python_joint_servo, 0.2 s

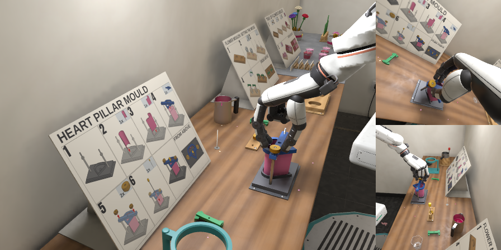R joints -74 5 121 -63 60 84, 313 436 136, 0 -1 -100, 100 4 0, 29, tips 21 41 177, 33 91 178, 9 91 178, -14 57 94, -30 55 85. Torso joints 426. Base. Camera 25 1139 560, 56 -69 -46, -77 -63 0
arm.servo_j([-1.283, 0.092, 2.104, -1.101, 1.053, 1.471])
arm.gripper.move(0.029)
arm.move_thumb(0.021, 0.041, 0.177)
arm.move_index(0.033, 0.091, 0.178)
arm.move_middle(0.009, 0.091, 0.178)
arm.move_ring(-0.014, 0.057, 0.094)
arm.move_little(-0.030, 0.055, 0.085)
torso.move(0.426)
base.move(0.000, 0.000, 0.000)

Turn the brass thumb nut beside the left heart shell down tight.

arm.servo_j([-1.268, 0.128, 2.061, -1.097, 1.052, 1.452])
arm.gripper.move(0.020)
arm.move_index(0.034, 0.091, 0.178)
arm.move_middle(0.009, 0.093, 0.178)
arm.move_ring(-0.014, 0.057, 0.093)
